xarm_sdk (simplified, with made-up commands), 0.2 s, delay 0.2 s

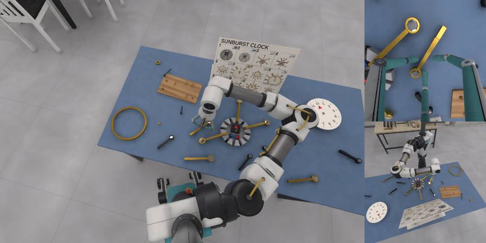R 430 -206 866, 0 0 -100, 92 39 0, 38, tips 0 -25 199, 22 13 200, -22 13 200. Base. Camera 138 -20 1755, 35 -8 -93, -22 -98 0
arm.set_servo_cartesian([429.8, -205.7, 866.4, -179.9, -0.1, 113.0])
arm.set_gripper_position(185)
arm.move_thumb(0.0, -24.9, 199.3)
arm.move_index(22.3, 13.0, 199.7)
arm.move_middle(-22.3, 12.5, 199.8)
base.move(0.0, 0.0, 0.0)

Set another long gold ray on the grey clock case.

arm.set_servo_cartesian([428.4, -207.6, 834.8, -179.9, -0.1, 113.0])
arm.set_gripper_position(184)
arm.move_thumb(0.0, -25.0, 199.2)
arm.move_index(21.8, 12.7, 199.7)
arm.move_middle(-22.6, 12.1, 199.7)
base.move(-0.1, -0.1, 0.0)
